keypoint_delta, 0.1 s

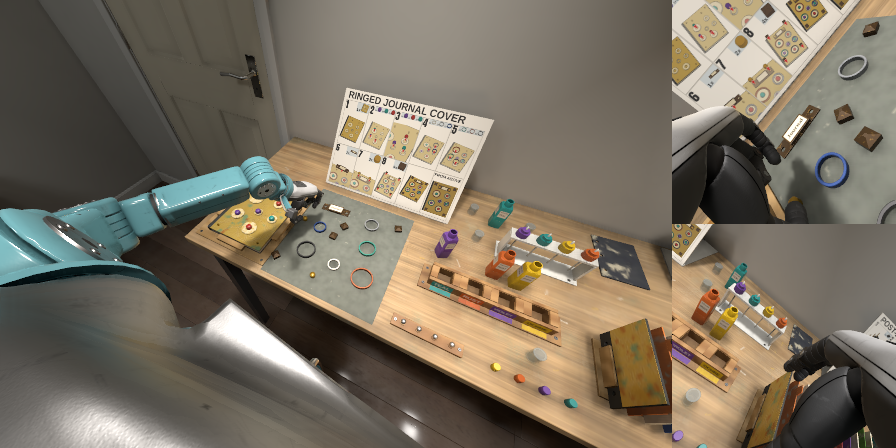R 446 368 40, 0 100 0, 56 0 83, 96, tips 15 -12 123, 21 106 124, 4 106 125. L -81 545 478, 0 100 0, -63 0 -78, 27, tips 16 -18 107, 16 -76 108, 7 -43 74. Base. Head 34 51. Camera 598, 0 78 63, 100 0 0

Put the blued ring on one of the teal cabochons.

R500500500500500500500500500 L528519493497501497506501501t500500500i500500500m500500500
